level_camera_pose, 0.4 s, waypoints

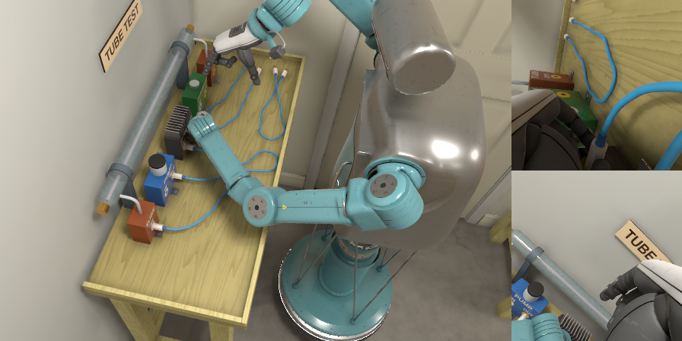R -20 692 750, 0 100 0, -98 0 21, 72, tips 15 -12 123, 15 105 124, 6 44 79. L -146 1078 901, -52 84 18, -32 1 -95, 2, tips 18 -35 106, 18 -58 108, 7 -45 63. Base. Camera 1108, 4 81 58, 100 -5 0
R495673438500600500402500521072t500500500i500500500m500500500 L464769475448584518468501405002t500500500i500500500m500500500 B500500500

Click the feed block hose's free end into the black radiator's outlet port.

R495673437500600500402500521072m500500495 L464769475448584518468501405000t501489495i503514492
